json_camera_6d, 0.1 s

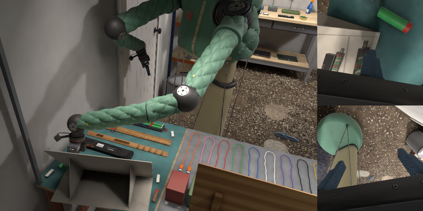R -94 -270 2002, 19 71 68, -36 -59 72, 110. L -398 277 1260, -14 94 32, 4 -32 95, 0. Base. Camera 1004, 6 -82 -57
{"right": {"position": [-0.094, -0.270, 2.002], "rotation": [-0.913, 0.380, -0.150, -0.363, -0.590, 0.721], "gripper": 0.110}, "left": {"position": [-0.398, 0.277, 1.260], "rotation": [-0.989, -0.149, -0.007, 0.041, -0.318, 0.947], "gripper": 0.000}, "base": [0.000, 0.000, 0.000]}

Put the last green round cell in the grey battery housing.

{"right": {"position": [-0.094, -0.270, 2.002], "rotation": [-0.913, 0.380, -0.149, -0.363, -0.590, 0.721], "gripper": 0.110}, "left": {"position": [-0.401, 0.274, 1.262], "rotation": [-0.989, -0.149, 0.003, 0.052, -0.329, 0.943], "gripper": 0.000}, "base": [0.000, 0.000, 0.000]}
